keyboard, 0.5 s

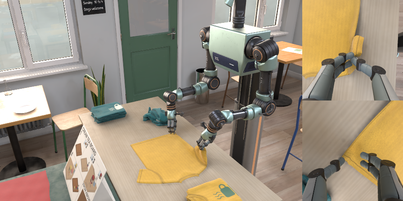R 114 995 1600, 8 98 -17, -36 -13 -92, 37, tips 0 -28 145, 12 26 147, -12 26 147. L 260 940 1327, -24 93 28, 89 10 45, 0, tips 0 4 143, 12 -4 145, -12 -7 146. Base. Camera 1035, -2 43 90, 100 4 0

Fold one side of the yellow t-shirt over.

R> a12 f1 w25 x1 L> a12 f1 w25 B 1 30 0.0
